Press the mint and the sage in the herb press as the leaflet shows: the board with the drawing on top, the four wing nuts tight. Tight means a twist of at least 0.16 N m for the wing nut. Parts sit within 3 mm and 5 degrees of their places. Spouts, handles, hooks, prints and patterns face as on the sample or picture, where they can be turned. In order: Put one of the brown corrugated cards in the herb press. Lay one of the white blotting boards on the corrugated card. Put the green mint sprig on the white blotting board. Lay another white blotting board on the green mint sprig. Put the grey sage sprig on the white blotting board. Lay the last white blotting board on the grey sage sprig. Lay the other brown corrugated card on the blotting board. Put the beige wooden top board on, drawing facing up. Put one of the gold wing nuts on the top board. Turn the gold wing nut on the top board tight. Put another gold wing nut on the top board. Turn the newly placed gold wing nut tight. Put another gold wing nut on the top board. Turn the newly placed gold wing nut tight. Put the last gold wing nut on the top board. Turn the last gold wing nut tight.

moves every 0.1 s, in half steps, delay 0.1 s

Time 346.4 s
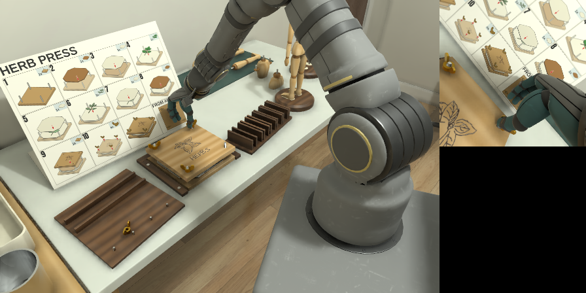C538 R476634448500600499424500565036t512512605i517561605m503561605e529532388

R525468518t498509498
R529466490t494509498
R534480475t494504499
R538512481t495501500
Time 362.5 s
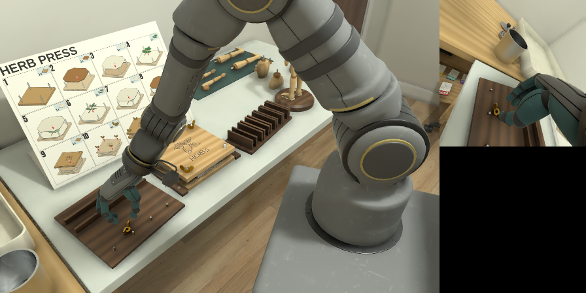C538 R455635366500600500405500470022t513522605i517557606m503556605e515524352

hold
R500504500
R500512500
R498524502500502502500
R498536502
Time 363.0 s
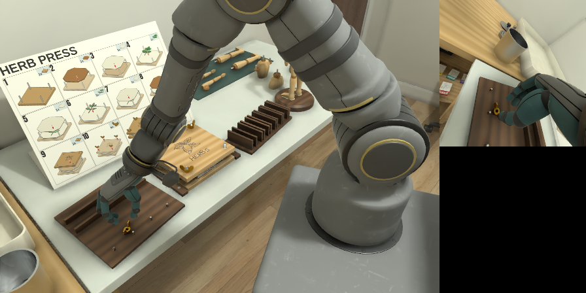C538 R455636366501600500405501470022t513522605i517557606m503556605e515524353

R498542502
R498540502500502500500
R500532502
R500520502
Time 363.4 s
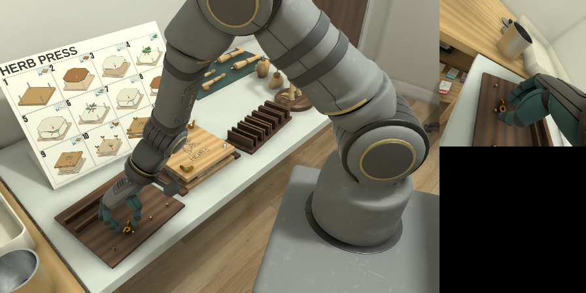C538 R454642366500600500404500471022t513522605i517557606m503556605e511528353

R500510502
hold
hold
hold
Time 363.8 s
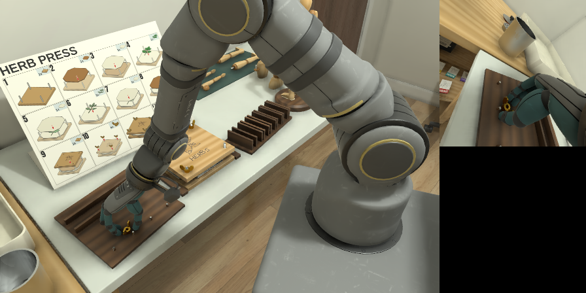C538 R454645367500600500404500471022t513522605i517557606m503556605e509530353

Rt499506500i500494500m500496501
R500500500
Rt500506500i500493500m500495500
Rt500506499i500493499m500494499
Rt500505500i500493500m500494500
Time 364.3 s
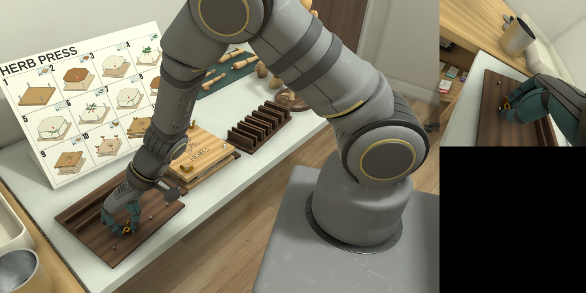C538 R454645367500600500404500471011t513527605i517551606m503552606e509530353

Rt500501500i500497499m500495500
Rt501500500m500495500
Rt501503499i500495498m500498499
Rt501508498i500492498
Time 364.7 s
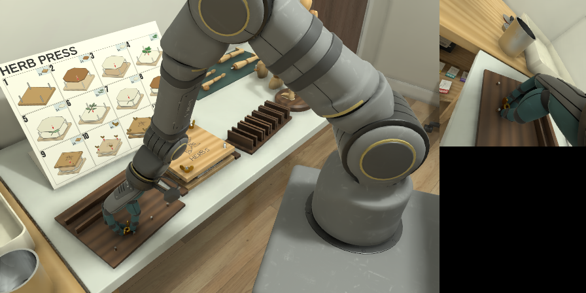C538 R454645366500600500404500471007t512527605i518549606m503545606e509530353

Rt501512497i500490498m500499499
Rt502515496i499490497m500498499
hold
Rt503513496i499490496m500497499
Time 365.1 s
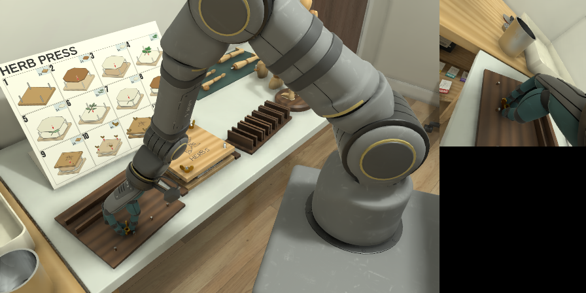C538 R454645366500600500404500471004t511529605i518548606m503545605e509530353

Rt504512496i499489496
hold
hold
R500498502
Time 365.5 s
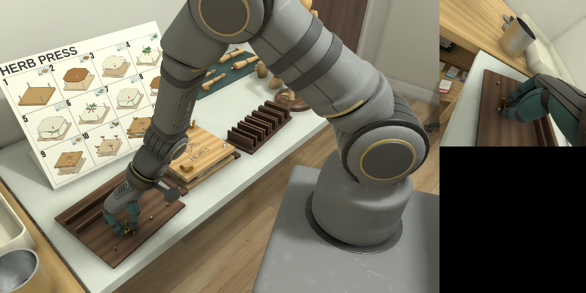C538 R454645366500600500404500471004t511529605i518548606m503545605e509530353

R500494502
R500488502t504511496i499490496m500499499
R500482502t504509497i499491497m500500499
R502482500
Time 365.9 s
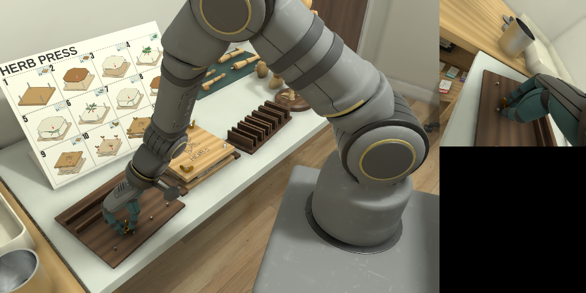C538 R454644367500600500404500471004t511529605i519548606m503545605e509529353

R502484500
R500488500
R500492502
Rt503506499i499492498m500500501
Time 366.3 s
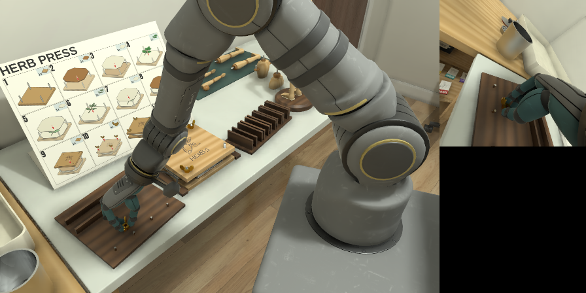C538 R454641366500600500404500471005t512529604i519549607m503545604e511527353

hold
Ri499492497
R500498500t502507498m500500499
hold
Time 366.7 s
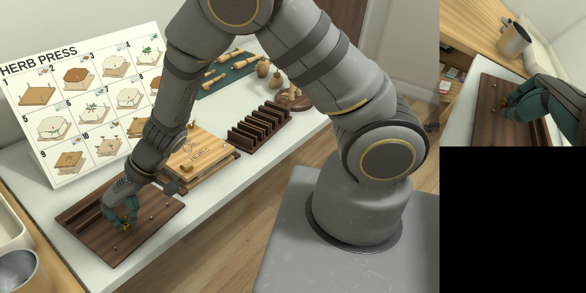C538 R454641367500600500404500471006t512528605i518548606m503545605e511527353

hold
Rt503509497i499492497m500499500
Rt503510497
hold
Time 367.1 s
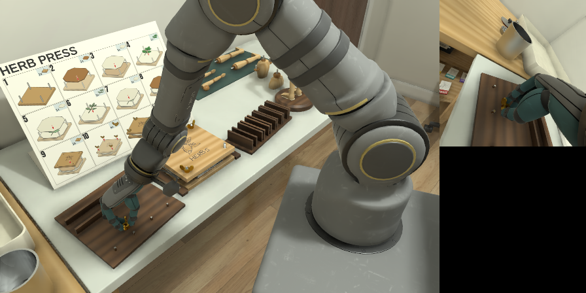C538 R454641366500600500404500471005t512529605i519548606m503545604e512527353

hold
R504492504
R509484511
R527476532500496500500
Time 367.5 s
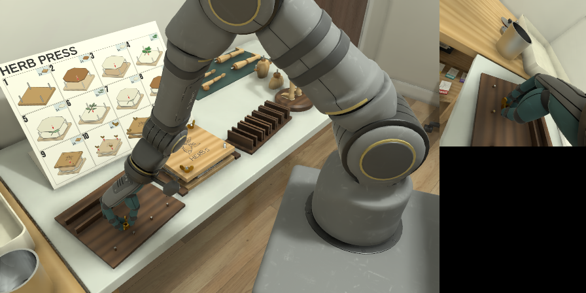C538 R455640367500600500404500471005t512529605i519549606m503545604e512527353

R547470556500492500500
R573464584500488500500
R593460606500484500500
R606458619500482500500i499491497
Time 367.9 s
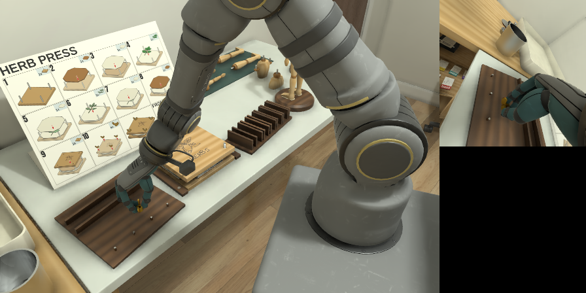C538 R462635376499600500406500467005t512529605i519548606m503545604e516524356

R612462624500480500500t503511496i498490496m501499499
R614468626500480498500t503513496i498489496m501498499
R616474628500480498500t503514496i499488496
R616482630498480498500t503515495i499487495m500498499
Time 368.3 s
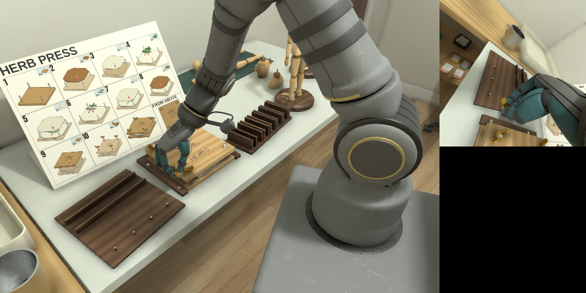C538 R480629396499600501410499457004t512529604i517549606m504544604e522522364

R614490628498482498500t503516494i499485494e500534570
R605494615500482500500m500497498e498540568
R590496598500484500500t503514495i499487495m500498499
R568496574500488500500t504512496i499488496
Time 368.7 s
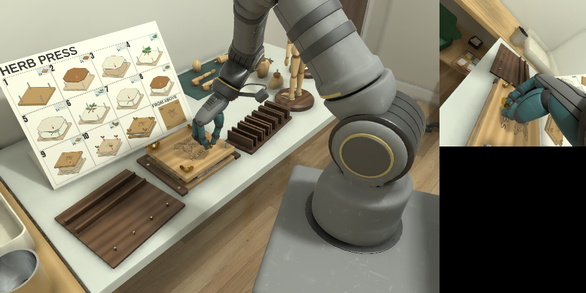C538 R498627416499600500415499448004t512530604i518549606m504544604e523526375

R546498550m500499500
R524498528
R511500513t502512496
hold
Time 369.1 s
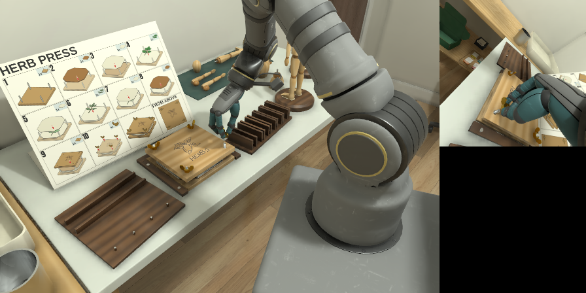C538 R506627424499600500417499444004t513530605i518549607m504544604e523530382

hold
hold
R498500500
R496502500
R496506500498498502500
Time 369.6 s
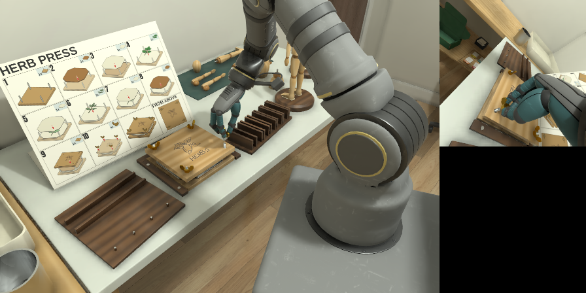C538 R506627424499600500417499444004t512530605i518549607m504544604e524530382

R494510500496498504500
R494512501494500503500
R494514501494500503500
R496514502494500503500
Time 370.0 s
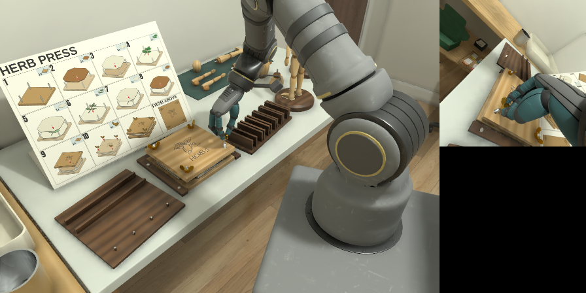C538 R505629424498600497417497444004t512530605i518549607m504544604e523532383

R496512500
R498512500
R498512500
R500514500
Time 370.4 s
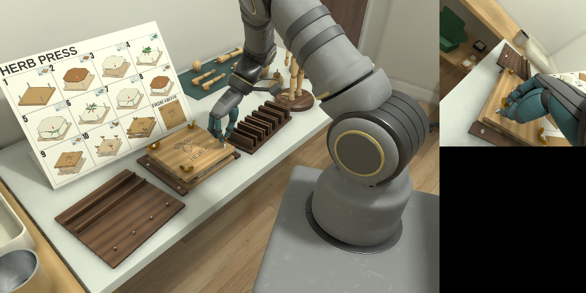C538 R505631424496600495417494444004t512530605i518549607m504544604e523534385

R500514500
R500512500
R500512500
R500510500
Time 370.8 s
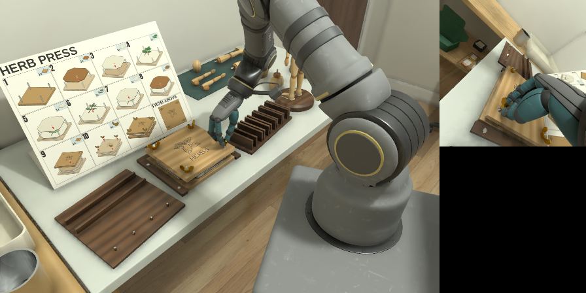C538 R505633424496600495417494444004t512530605i518549607m504544604e522535386

hold
hold
Rt503509497i499490496m500500499
R498500500498500500500t503511497i499489496m500499500
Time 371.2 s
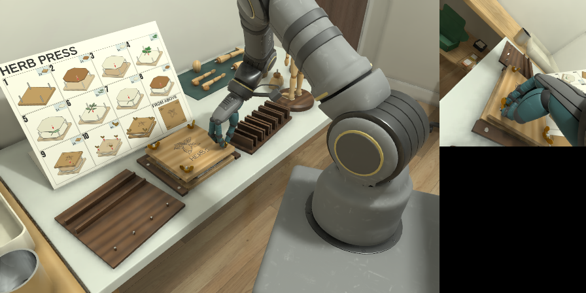C538 R505634424496600495417494444004t512529605i518549607m504544604e522536387

Ri499488496
Rm500499500
Rt503512496
Rt501506498i500494498
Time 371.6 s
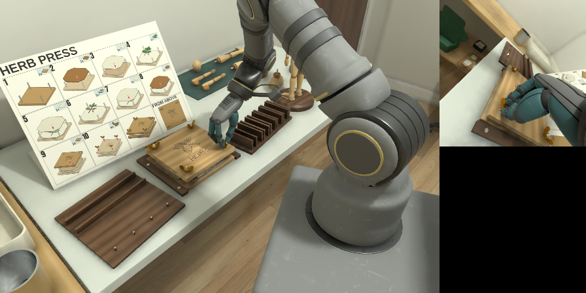C538 R505634424496600494417494444004t512529605i518548607m504544604e522536387

Rt500501500i500501500
Rt500499500m500501500
Rt500499500i499502500m500502500
Rt500498499i500502499m500504500
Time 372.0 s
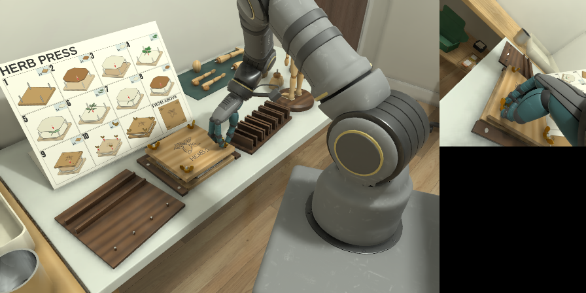C538 R505634424496600494417494444007t512527605i518550607m504544604e522536387

Rt500498499i500503499m500504500
Rt501492499i500509499m500510500
Rt501490500i500511500m500513501
Rt500494500i500508500m500511501
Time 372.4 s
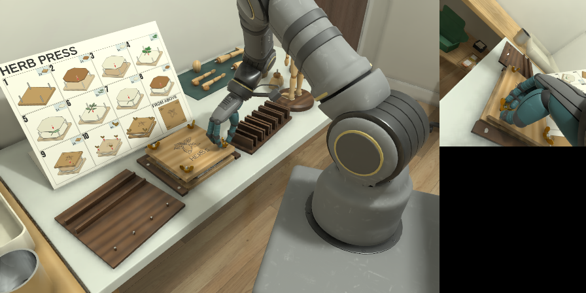C538 R504634424496600494417494444019t513522604i518555606m504552604e522536387

hold
hold
hold
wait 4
R499498486504500498500
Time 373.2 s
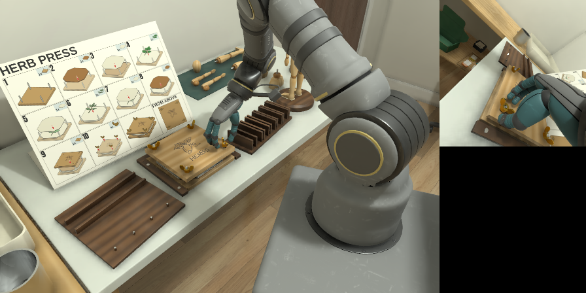C538 R504634424496600494417494444030t512518604i518561606m504560605e522536387

R498496458510500495500
R481496444511500493500
R454496452508500495500
R443500487
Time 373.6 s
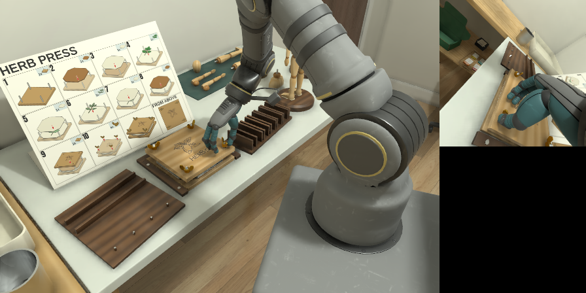C538 R503634418499600499417499444031t512517604i518561606m504560605e522532383

R447504532i500499500e475526506
R471500556t499506500
R503488558
R523476532t492503500
